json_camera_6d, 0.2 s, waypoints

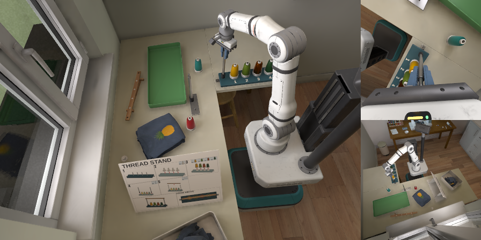R 238 -348 1245, 11 51 85, -63 -63 45, 13. Base. Camera 1907, -11 -51 -85
{"arm": {"position": [0.238, -0.348, 1.245], "rotation": [-0.765, 0.591, -0.254, -0.634, -0.626, 0.453], "gripper": 0.013}, "base": [0.000, 0.000, 0.000]}

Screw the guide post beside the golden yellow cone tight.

{"arm": {"position": [0.238, -0.348, 1.245], "rotation": [-0.980, 0.199, 0.008, -0.166, -0.838, 0.520], "gripper": 0.008}, "base": [0.000, 0.000, 0.000]}
